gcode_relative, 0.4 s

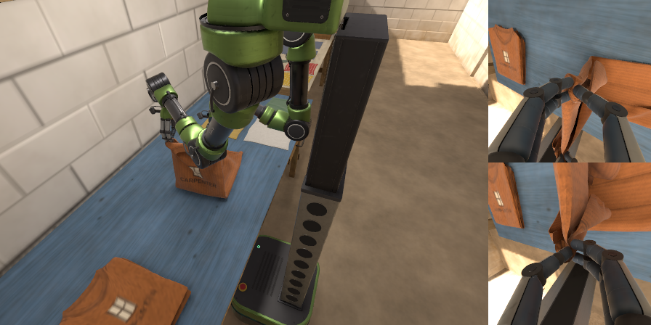R 333 -54 1093, -5 41 -91, 13 -90 -41, 0, tips 0 -3 145, 12 10 146, -12 10 146. L 538 -23 1094, -6 40 -91, 13 -91 -40, 0, tips 0 13 145, 12 -2 147, -12 -1 146. Base. Camera -102 655 1725, 29 -69 -67, -93 -38 -2

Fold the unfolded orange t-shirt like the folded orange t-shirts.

G4 P0
